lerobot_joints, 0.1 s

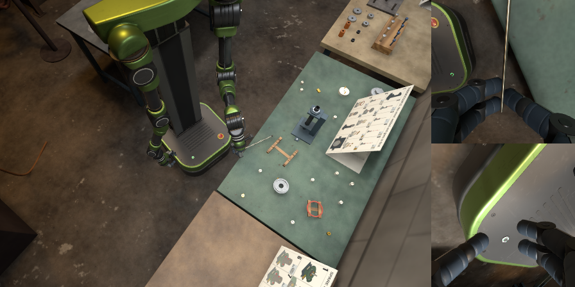R joints 100 -5 31 40 -40 96, 102 -256 345, -4 54 -84, -72 57 40, 30, tips 0 -24 145, 12 23 146, -12 23 146. L joints -34 0 111 -11 -73 -161, 458 -11 756, 0 -3 -100, 97 -26 0, 0, tips 0 7 145, 12 -8 146, -12 -7 147. Torso joints 522. Base. Camera 795 -404 2042, -32 24 -92, 64 77 -2
{"right_j1.pos": 99.9, "right_j2.pos": -5.2, "right_j3.pos": 30.6, "right_j4.pos": 40.1, "right_j5.pos": -40.4, "right_j6.pos": 96.4, "right_grip.pos": 24, "right_thumb_x.pos": 0.0, "right_thumb_y.pos": -24.0, "right_thumb_z.pos": 145.4, "right_index_x.pos": 11.5, "right_index_y.pos": 22.9, "right_index_z.pos": 146.1, "right_middle_x.pos": -11.5, "right_middle_y.pos": 22.9, "right_middle_z.pos": 146.1, "left_j1.pos": -33.6, "left_j2.pos": 0.2, "left_j3.pos": 111.3, "left_j4.pos": -11.0, "left_j5.pos": -72.6, "left_j6.pos": -161.3, "left_grip.pos": 0, "left_thumb_x.pos": 0.0, "left_thumb_y.pos": 7.4, "left_thumb_z.pos": 144.8, "left_index_x.pos": 11.5, "left_index_y.pos": -8.1, "left_index_z.pos": 146.4, "left_middle_x.pos": -11.5, "left_middle_y.pos": -7.3, "left_middle_z.pos": 146.9, "t1.pos": 521.7, "forward.pos": 0.0, "left.pos": 0.0, "turn_left.pos": 0.0}

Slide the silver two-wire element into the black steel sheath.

{"right_j1.pos": 99.9, "right_j2.pos": -5.2, "right_j3.pos": 30.6, "right_j4.pos": 40.1, "right_j5.pos": -40.3, "right_j6.pos": 96.4, "right_grip.pos": 24, "right_thumb_x.pos": 0.0, "right_thumb_y.pos": -24.2, "right_thumb_z.pos": 145.4, "right_index_x.pos": 11.5, "right_index_y.pos": 23.3, "right_index_z.pos": 146.2, "right_middle_x.pos": -11.5, "right_middle_y.pos": 23.3, "right_middle_z.pos": 146.2, "left_j1.pos": -27.6, "left_j2.pos": 0.0, "left_j3.pos": 117.0, "left_j4.pos": 0.0, "left_j5.pos": -75.3, "left_j6.pos": -163.8, "left_grip.pos": 0, "left_thumb_x.pos": 0.0, "left_thumb_y.pos": -0.5, "left_thumb_z.pos": 141.2, "left_index_x.pos": 11.5, "left_index_y.pos": -1.5, "left_index_z.pos": 143.7, "left_middle_x.pos": -11.5, "left_middle_y.pos": 1.6, "left_middle_z.pos": 142.9, "t1.pos": 521.7, "forward.pos": 0.0, "left.pos": -0.2, "turn_left.pos": 0.0}
